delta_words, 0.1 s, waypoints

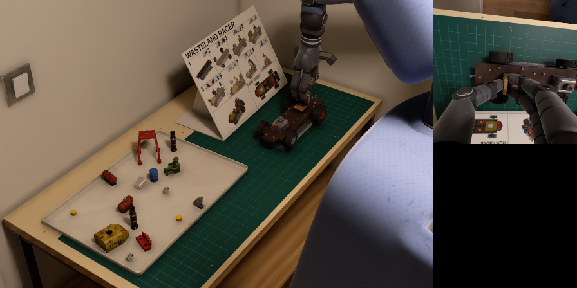R 270 1045 1679, -3 100 -3, -57 -4 -82, 4, tips 0 -13 176, 15 13 178, -15 13 178. Base. Camera 1151, -1 59 80, 100 1 0

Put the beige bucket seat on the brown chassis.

R down 1 tipleft 1 open 7t500497500i500504499m500505499 B500500500
